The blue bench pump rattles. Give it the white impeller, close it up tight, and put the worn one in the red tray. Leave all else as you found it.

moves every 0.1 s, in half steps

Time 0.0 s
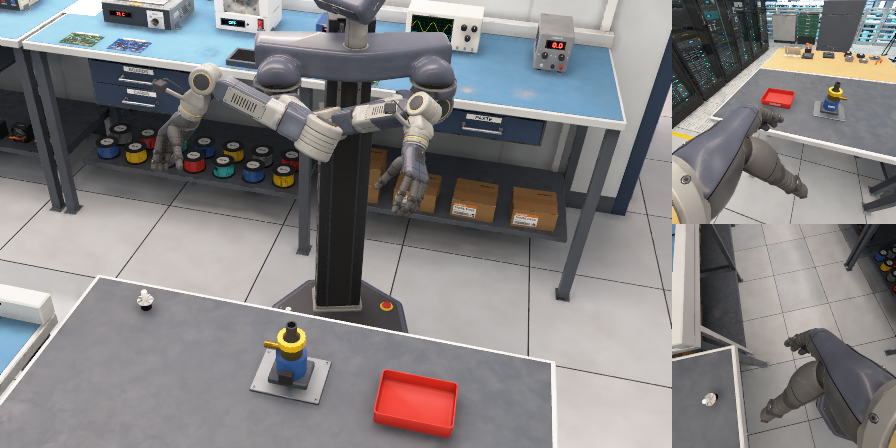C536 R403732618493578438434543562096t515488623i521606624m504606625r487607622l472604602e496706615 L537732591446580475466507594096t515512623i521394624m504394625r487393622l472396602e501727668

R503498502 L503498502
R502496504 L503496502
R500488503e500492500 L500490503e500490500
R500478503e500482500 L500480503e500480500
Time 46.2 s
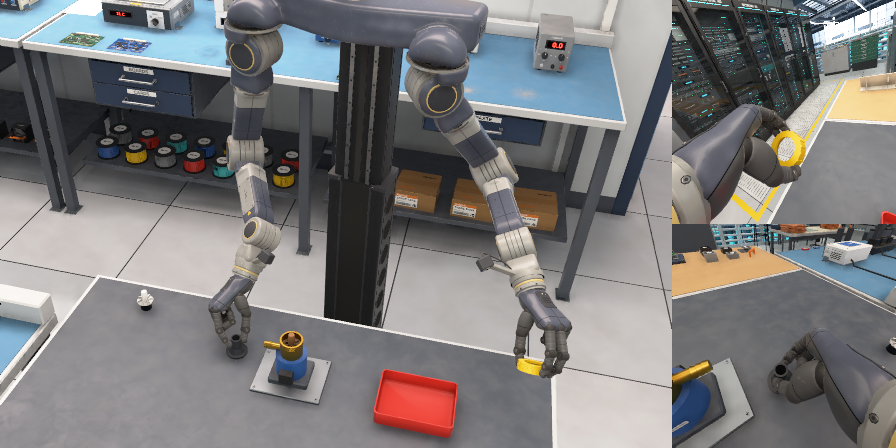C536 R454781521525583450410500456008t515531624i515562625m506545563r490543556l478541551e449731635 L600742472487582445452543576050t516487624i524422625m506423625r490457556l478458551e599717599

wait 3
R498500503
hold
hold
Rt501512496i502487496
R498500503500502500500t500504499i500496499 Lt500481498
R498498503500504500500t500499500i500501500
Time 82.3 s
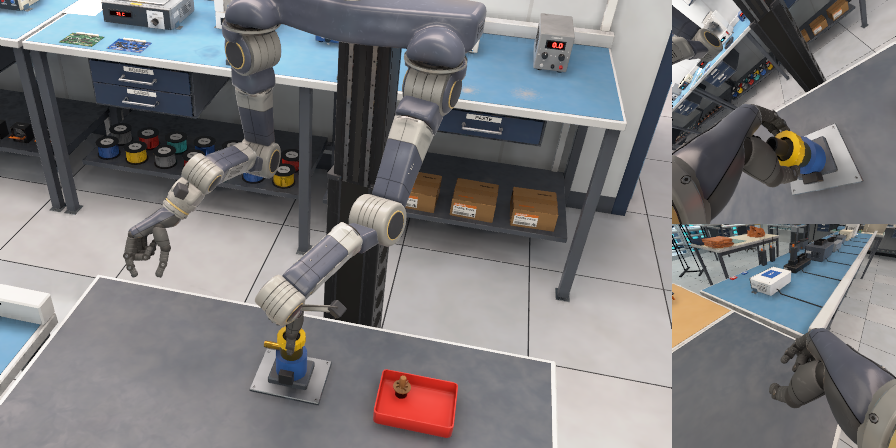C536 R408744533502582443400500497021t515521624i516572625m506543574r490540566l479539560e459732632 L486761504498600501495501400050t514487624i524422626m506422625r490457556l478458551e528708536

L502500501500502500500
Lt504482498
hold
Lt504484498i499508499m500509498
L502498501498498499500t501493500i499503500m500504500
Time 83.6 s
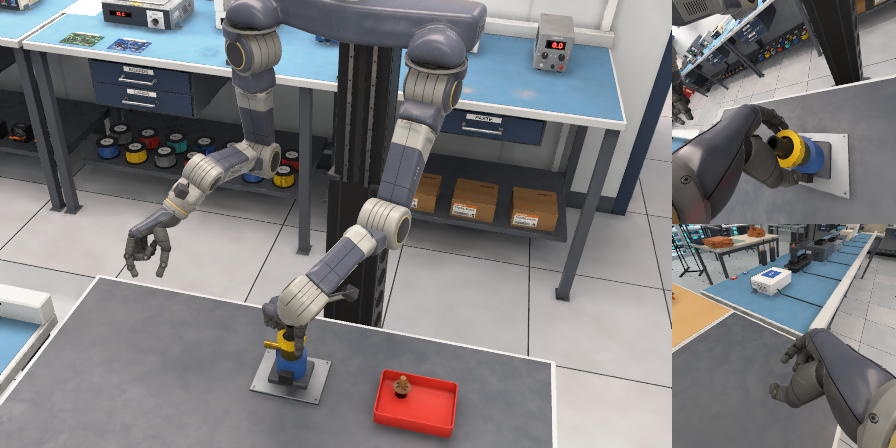C536 R408744532502582443400500497021t515521624i516572625m506543574r490540566l479539560e459732632 L486760504500600500535500406065t514493625i524414626m506413626r490459560l478460554e532714541

L502500504499400502500r500500504l500500503
L503500502500394500500r500500502l500500502
L502498501500394500500r500500502
L500498503500394500500r500500502
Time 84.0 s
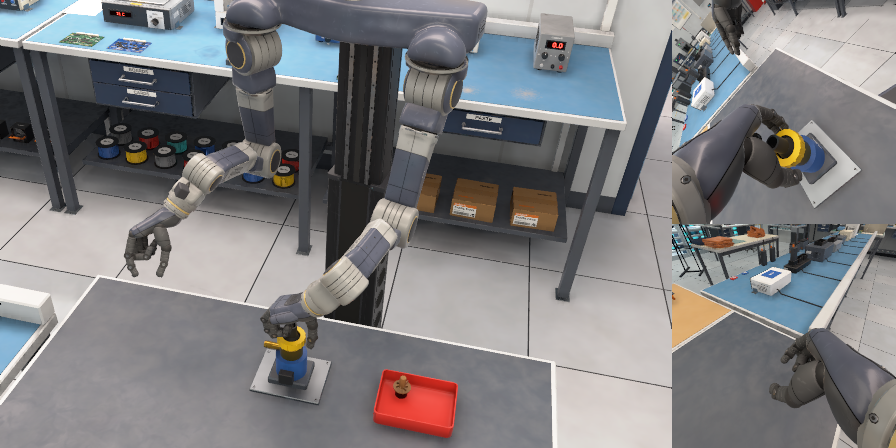C536 R408744533502582443400500497021t515521624i516572625m506543574r490540566l479539560e459732632 L486760504500600500595500468065t515493625i524414626m506413626r490459564l478460558e538725557

L500500503500394500500l501500501
L500500503500394500500
L500500503500394500500r500501501
L500498503499396502500l500501501
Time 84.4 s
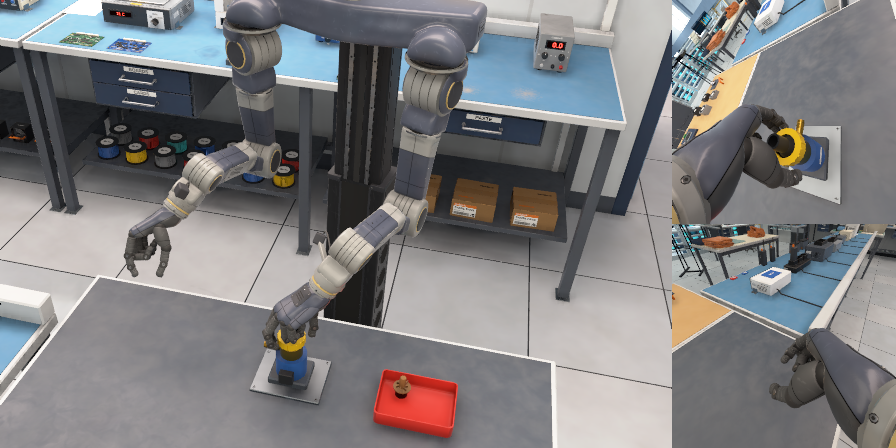C536 R408744533502582443400500497021t515521624i516572625m506543574r490540566l479539560e459732632 L487760504500600501589499546065t515493625i524414626m507413626r490459566l479460559e546731575

L499498502499400502500e520506548
L499500502498404499500e500502534
L498500503500404497500
L498500503500400500500e471498504
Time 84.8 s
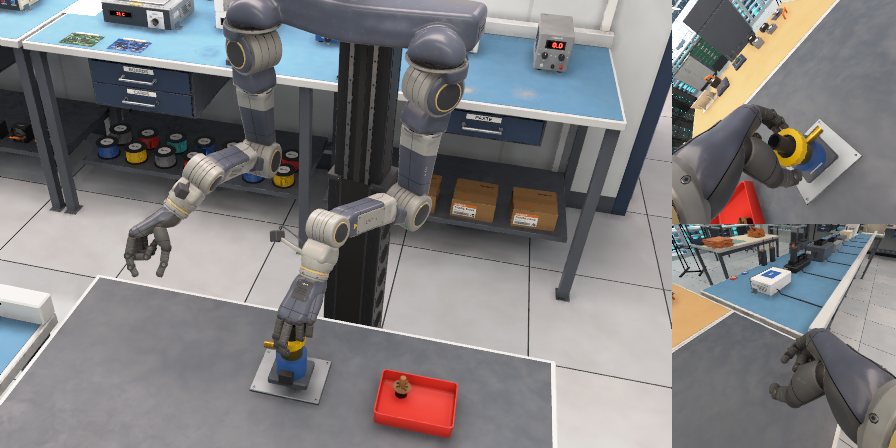C536 R408744533502582443400500497021t515521624i516572625m506543574r490540566l479539560e459732632 L487760504500600500544500590065t515493625i524414626m507413626r490460566l478461560e548732583

L499500502500396500500
L498502503501394498500
L499500502500392497500
L499500502500392497500
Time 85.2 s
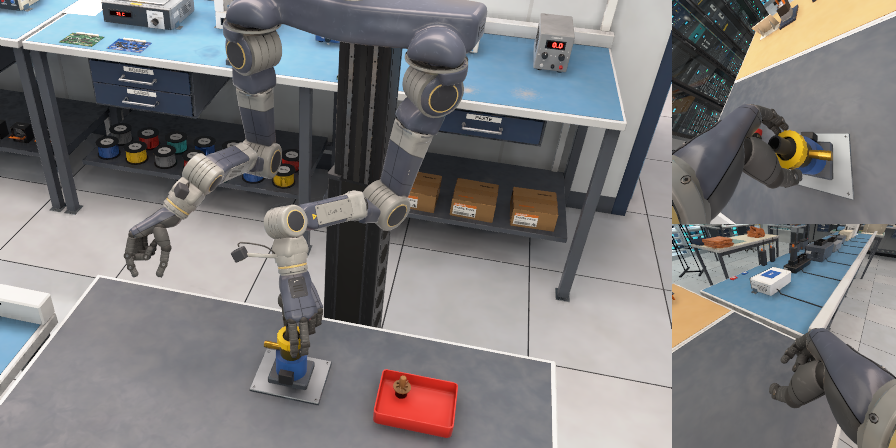C536 R408744533502582443400500497021t515521624i516572625m506543574r490540566l479539560e459732632 L486760504499600499458500591065t515493625i524414626m507413626r490460566l478461560e535730581

L499498504501392498500
L499498504501392498500
L500498503501392498500
L500498503503398500500t500496500i500503500m500505500
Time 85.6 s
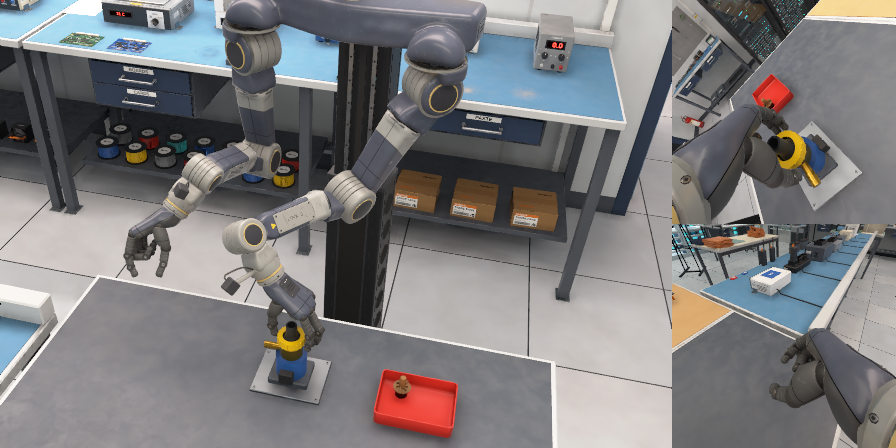C536 R408744533502582443400500497021t515521624i516572625m506543574r490540566l479539560e459732632 L486761504499600499405500532064t515493625i524414626m507413626r490460566l478461560e515720573

L502496501503408500500
L503496502501424498500t500496500i500503500m500505500
L503498502500446500500t500496500i500504500m500505500
L503498502500468500500t500496500m500506500
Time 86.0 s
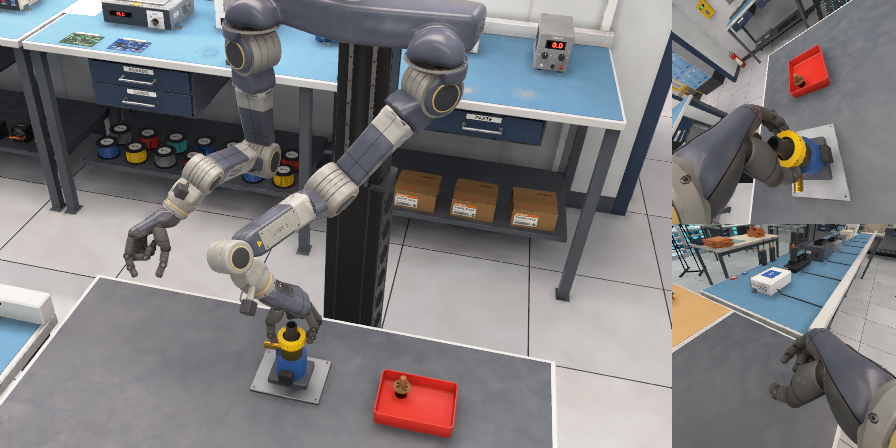C536 R408744533502582443400500497021t515521624i516572625m506543574r490540566l479539560e459732632 L486760504500600500402500483054t515489625i524418626m506420626r490460566l478461560e504709563

Lt500501500i500504500m500506500
Li500505500m500501500
Li500506500m500500499
Li500506500
Lt501494500i500503499m500505499
Lt501487499i499506499m499508499r500500497l501499498
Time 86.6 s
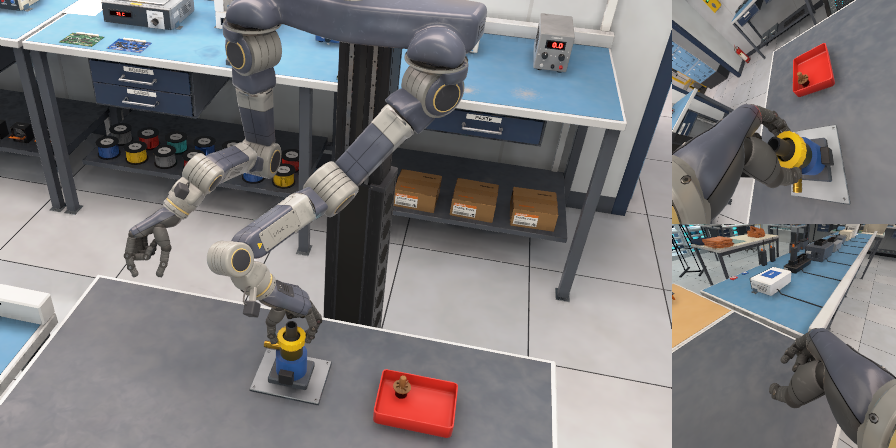C536 R408744533502582443400500497021t515521624i516572625m506543574r490540566l479539560e459732632 L486760504501600500402501480053t515490625i524423626m507421625r490460566l478461560e504708562

L502498501500514500500t501481498i499509498m499510498
L502498501500530500500r500500497l501499497e507516522
L502500501499554502500t501482497i499511498m500511497r500500497
L500500503499574502500m500510498l501500498
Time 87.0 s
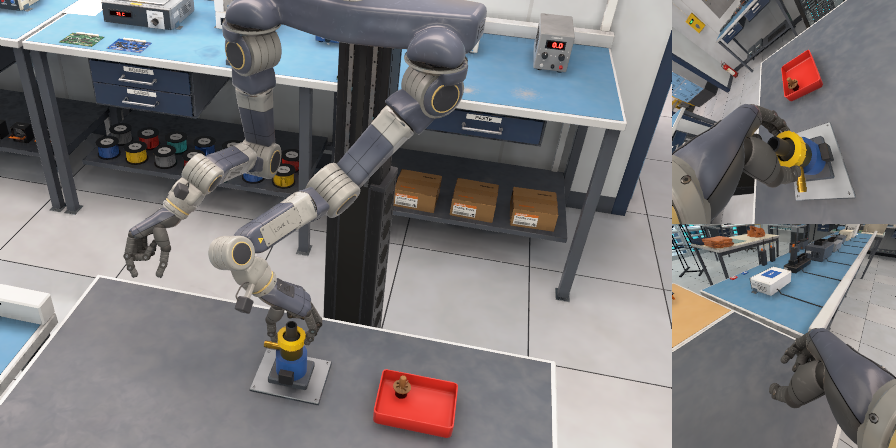C536 R408744533502582443400500497021t515521624i516572625m506543574r490540566l479539560e459732632 L486760504500600500400500502050t515488624i524423625m506423625r490460562l479460557e506712567

L500498503500590500500t500482498r500500497l500500498
L502500501500602500500l500500498
L500500503500608500500r500499497l500500498
L500500503500610500500
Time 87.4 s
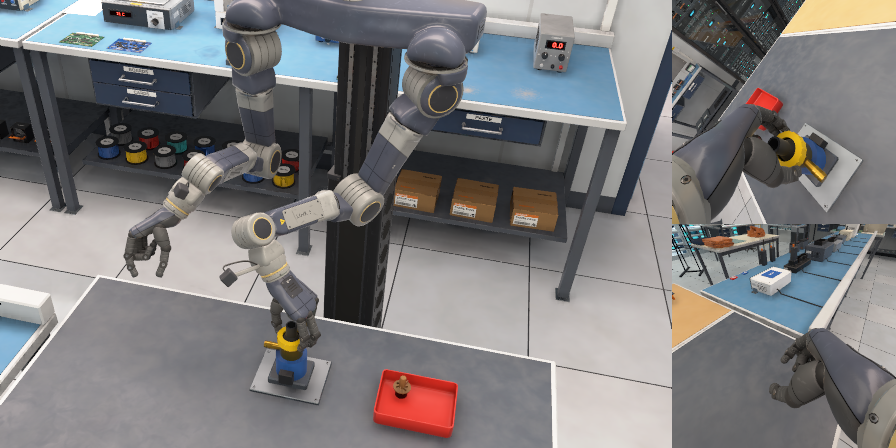C536 R408744533502582443400500497021t515521624i516572625m506543574r490540566l479539560e459732632 L486760504500600500427500569050t516488624i524424625m506423625r490460559l479460554e522725577

L502500504500608500500t498482498r500499498l500499498
L502500504500608500500
L502500504500608500500
L504500505500608503500r500499499l500499498
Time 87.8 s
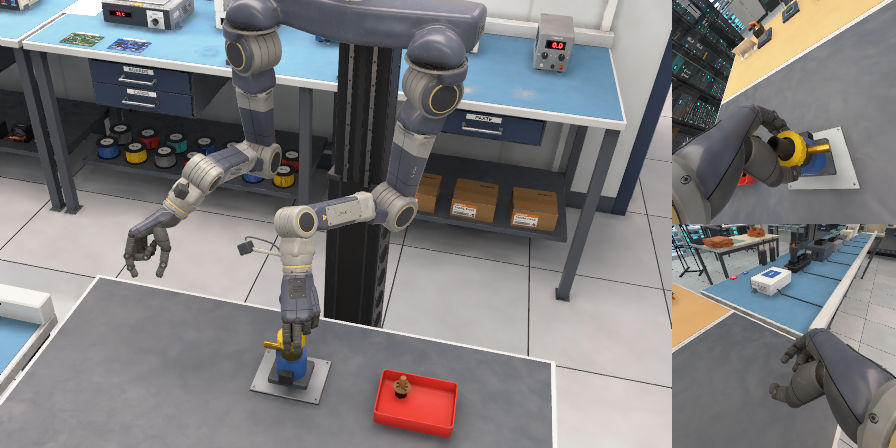C536 R408744532502582443400500497021t515521624i516572625m506543574r490540566l479539560e459732632 L486760504501600500490500600050t516488625i524423625m506423626r490459558l478459552e541731582

L504500505500604503500
L505500503500600500500e529500496
L505500503500598500500t498483497m500512497r500499499e515498479
L505500503502598501500e501498464
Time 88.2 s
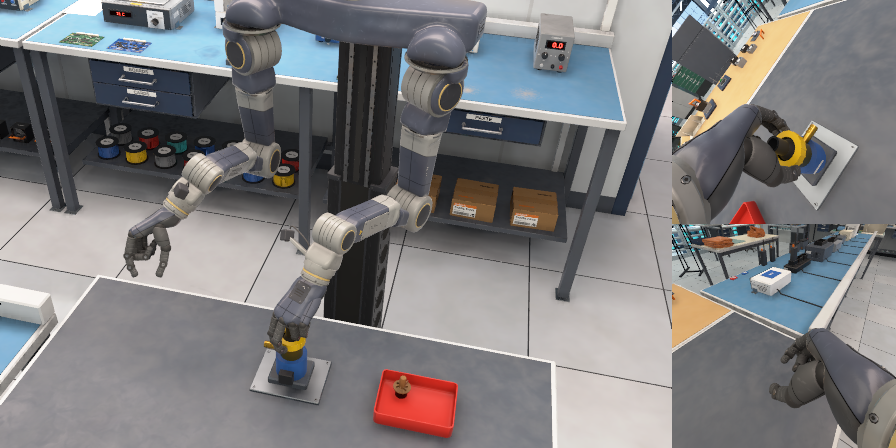C536 R408744533502582443400500497021t515521624i516572625m506543574r490540566l479539560e459732632 L486760504501600500563500578050t515487625i524423625m506422626r490458557l478458551e549732581

L508500503502602501500
L509500501502606501500
L507500500502606501500
L507498500503608500500
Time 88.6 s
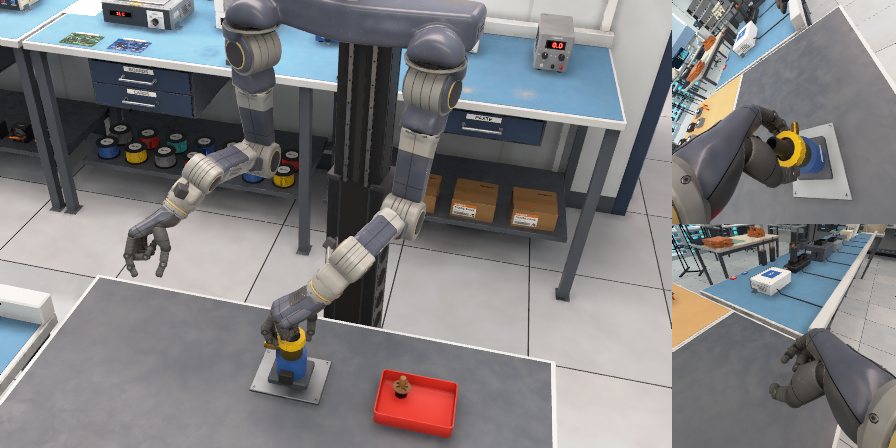C536 R408744533502582443400500497021t515521624i516572625m506543574r490540566l479539560e459732632 L485761504500600499599500512050t514487624i524423625m506422626r490457556l478458550e544730568

L507498500503608500500
L506498499503608500500
L506498499501608498500
L507498497501608498500
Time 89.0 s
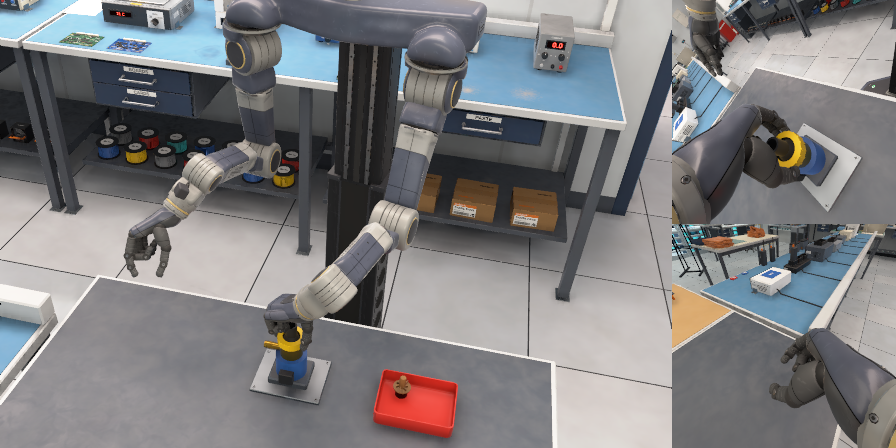C536 R408744533502582443400500497021t515521624i516572625m506543574r490540566l479539560e459732632 L486761505500600499570500429050t514488624i524423625m506423625r490457556l478458550e537721549

L507498497501602498500
L504498498501592498500
L504498498501576498500t500491500i499505500m500506499
L504496498500554500500t499500500i499500500m500500501
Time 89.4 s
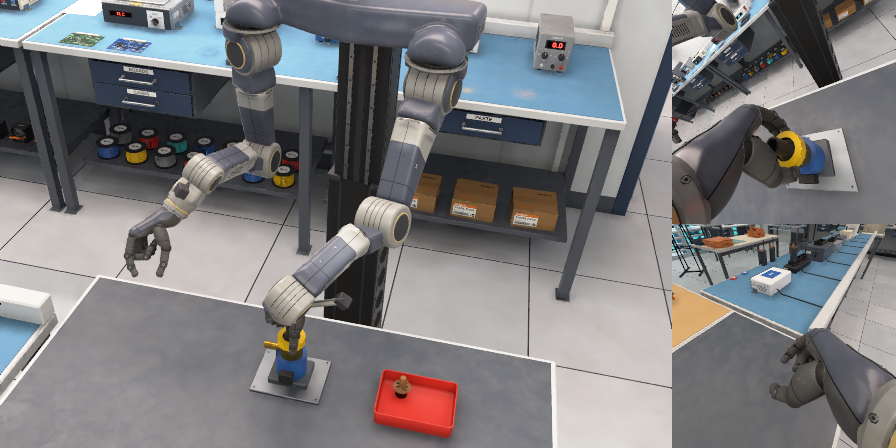C536 R408744533502582443400500497021t515521624i516572625m506543574r490540566l479539560e459732632 L486761505500600500509500400050t514488624i524423625m506422625r490457556l478458550e530709537

L504496498500530500500t500501500i500499500m500498500
Lt499503500i500498500m500498500
L503498500500490497500t499504500i500497500m500497500
L504498501500474497500t500505500i500493500m500493500r500501502l500501501
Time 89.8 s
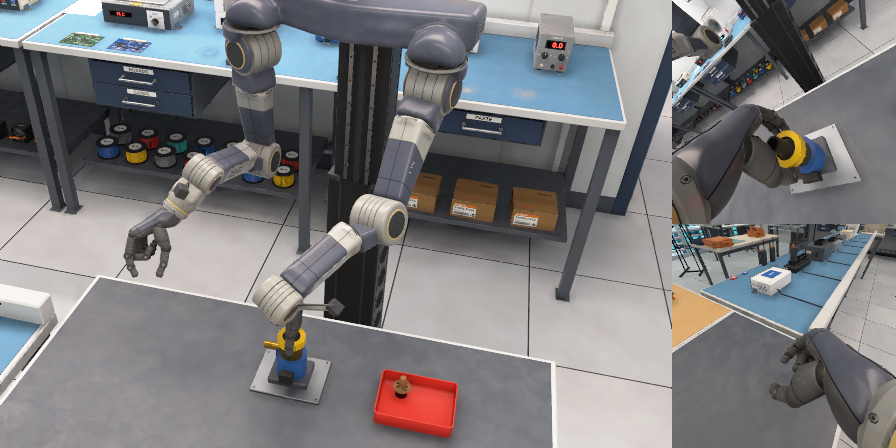C536 R408744533502582443400500497021t515521624i516572625m506543574r490540566l479539560e459732632 L486761504500600500499500400057t514491624i524420626m506419626r490457556l478458550e528707536

L504498501500454500500t501503500i500492500m500493499r500503503l501502505
L503500502499430502500t501501500i500495500m500496499r500502506l500501504
L502500504500412500500i500499500r500501504l501502504
L503498502500400500500t501499500m500501500r500500503l501501504
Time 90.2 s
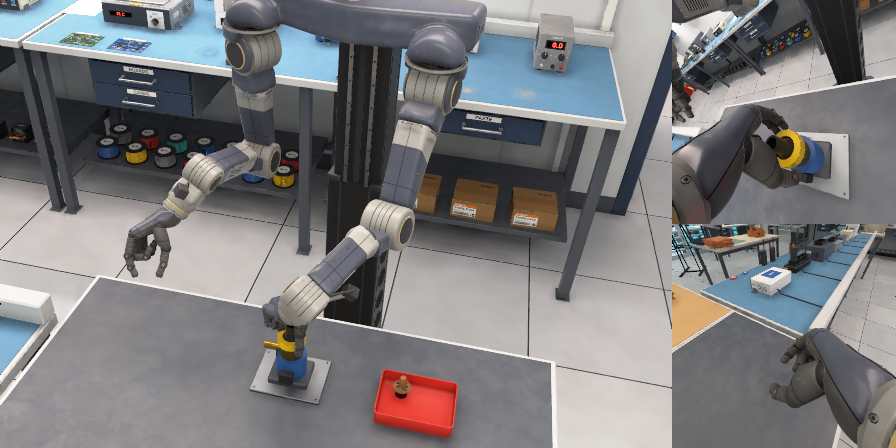C536 R408744533502582443400500497021t515521624i516572625m506543574r490540566l479539560e459732632 L486761504500600500546500411066t514493624i524413626m506413625r490460561l478460555e534716542

L502498501500396500500r500500502l501501504
L502500504500394500500r500500502
L500500503500392500500r500500502
L500500503500392500500r500500502l500500501
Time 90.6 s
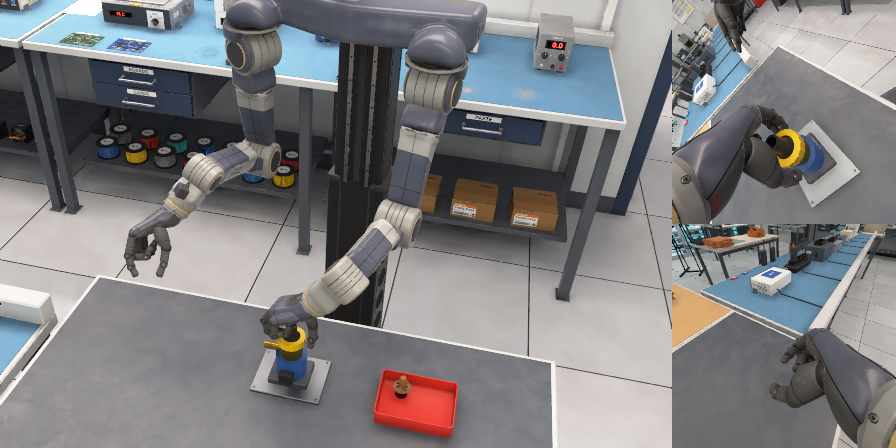C536 R408744533502582443400500497021t515521624i516572625m506543574r490540566l479539560e459732632 L486761504501600500596500471064t515493624i524413626m506414625r490460564l479461559e541727560

L502498501500394500500r500500502
L500498503499394502500
L500500503499396502500
L500500503500400500500
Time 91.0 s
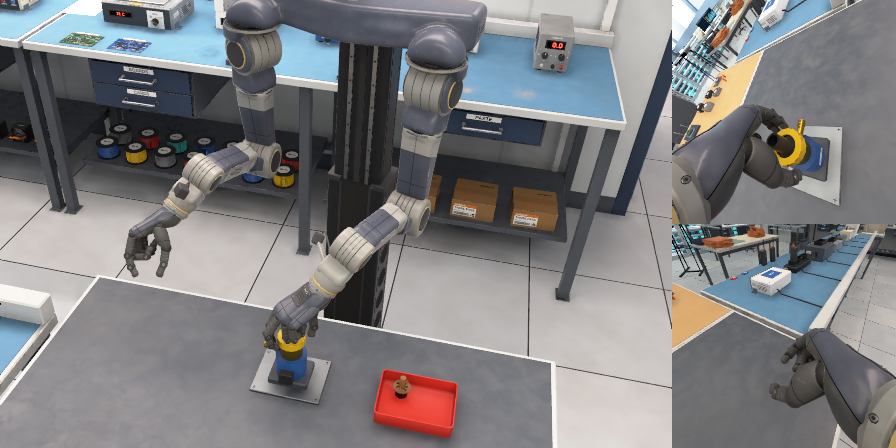C536 R408744533502582443400500497021t515521624i516572625m506543574r490540566l479539560e459732632 L486761504500600500592500540064t515493624i524413626m506414625r490460566l479461559e548732577

L499500502498402499500e506504536
L496500502498404499500
L498500503500406500500
L499500502501402498500
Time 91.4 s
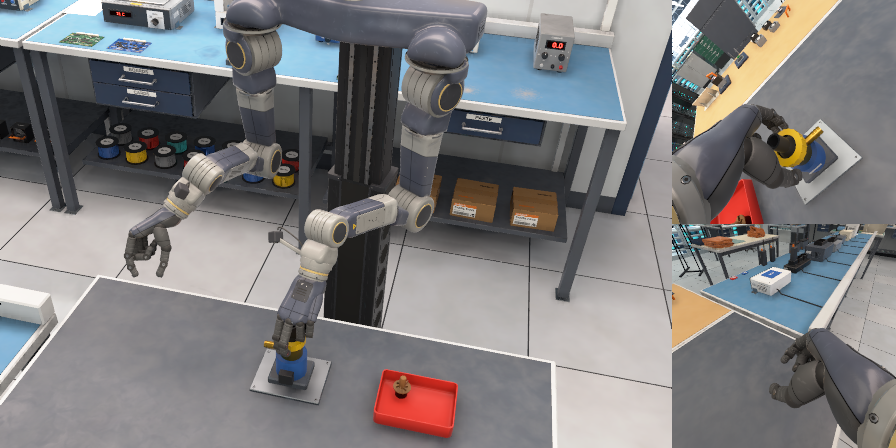C536 R408744533502582443400500497021t515521624i516572625m506543574r490540566l479539560e459732632 L486761504500600500542500591064t515493624i524413626m506414625r490460566l479461559e549732582

L499500502501396498500
L499498502500392497500
L499498502500392497500
L500498503501392498500
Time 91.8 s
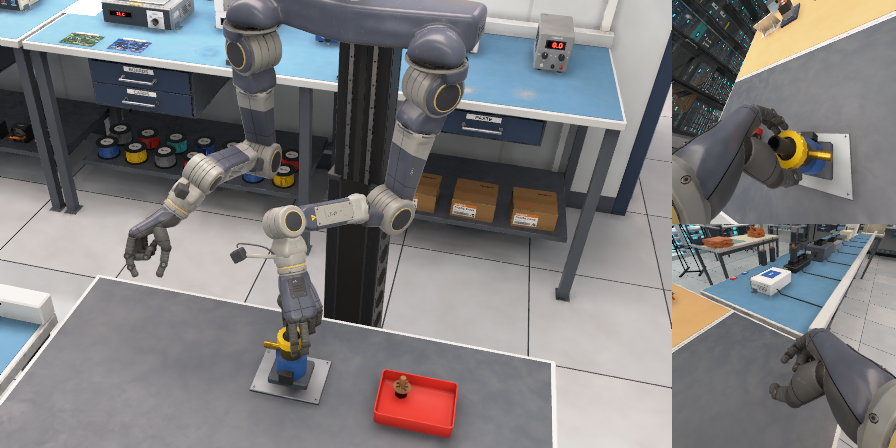C536 R408744533502582443400500497021t515521624i516572625m506543574r490540566l479539560e459732632 L486761504499600500457500590064t515493624i524413626m506414625r490460566l479461559e535729576

L500498503501392498500
L499498504501392498500
L499498504501394498500t500496500i500503500m500504500
L500498503501402498500t500495500i500504500m500505500
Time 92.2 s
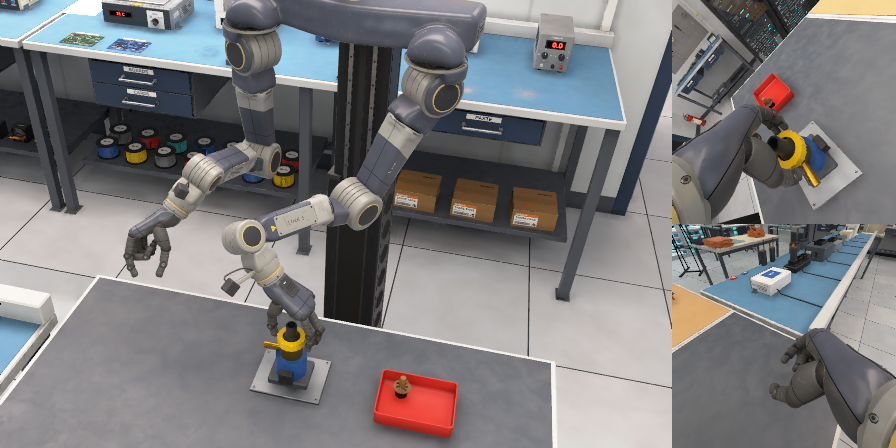C536 R408744533502582443400500497021t515521624i516572625m506543574r490540566l479539560e459732632 L486761504500600499405500531063t515492624i524414626m506414625r490460566l479461559e516719567

L503498502500416500500t500495500i500504500m500505500
L503498502500438500500t500496500i500504500m500505500e459454471
L504498501502460501500t500501500i500505500m500505500
L503498502502480501500m500505500
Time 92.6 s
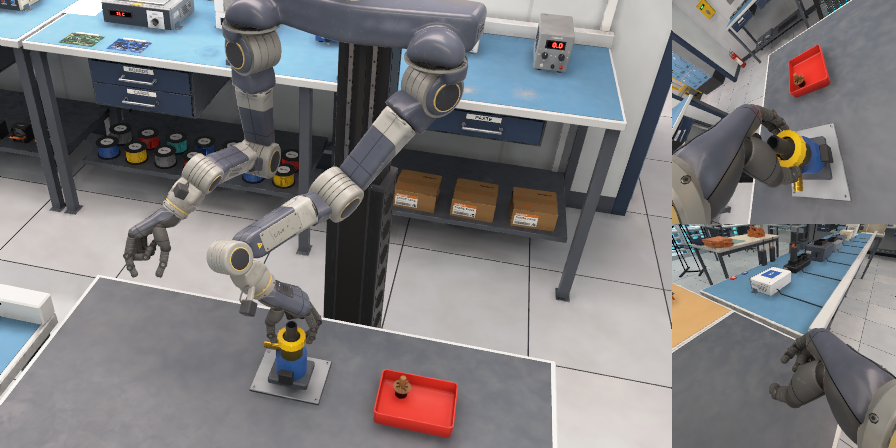C536 R408744533502582443400500497021t515521624i516572625m506543574r490540566l479539560e459732632 L486761504500600500402500483054t514489624i524419626m506421625r490460566l479461559e507710561

Li500505500m501500500
L502498501i500505500m500499500
Lt501499500i500501500m500501500
Lt501491500i500503499m500505499r500500499l500500499
Lt501485499i499507499m500508499r500500497l500500497
